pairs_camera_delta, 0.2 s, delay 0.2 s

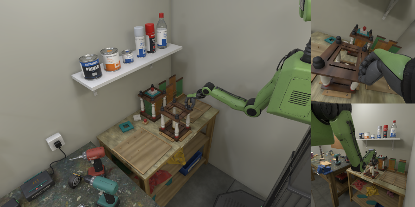R 240 29 1385, -15 87 47, -55 -47 69, 16, tips 14 31 124, 25 60 125, 6 65 125, -10 43 56. Base. Camera 1067, -5 -81 -58

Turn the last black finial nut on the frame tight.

position x=+2 y=+0 z=+1 rotation rx=-0.1 ry=+0.2 rz=+0.1 grip=+3 thumb thumb_x=-1 thumb_y=-2 thumb_z=+0 index index_x=+0 index_y=+2 index_z=+0 middle middle_x=+1 middle_y=+3 middle_z=+0 ring ring_x=+0 ring_y=+0 ring_z=+0 | base forward=+0 left=+0 turn_left=+0.0
